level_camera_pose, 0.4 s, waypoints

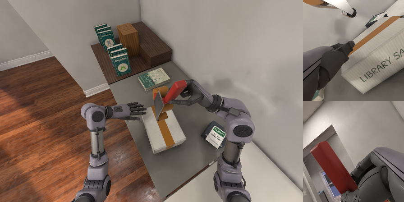R 70 327 225, -97 18 -17, -24 -43 87, 15, tips 19 26 124, 21 57 125, 5 55 125, -12 43 55, -28 40 51. L -126 617 260, 22 97 8, -92 23 -33, 30, tips 56 -104 75, 30 -143 97, 5 -153 102, -20 -144 97, -44 -123 85. Base. Head 0 58. Camera 747, 0 85 53, 100 0 0
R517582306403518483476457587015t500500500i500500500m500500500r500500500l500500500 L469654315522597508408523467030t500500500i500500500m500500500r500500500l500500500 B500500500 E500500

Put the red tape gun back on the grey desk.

R518581307403518483476457587000t497541481i498474486m500488494 L469654316522597508408523467029l500499499 B567465552 E501500
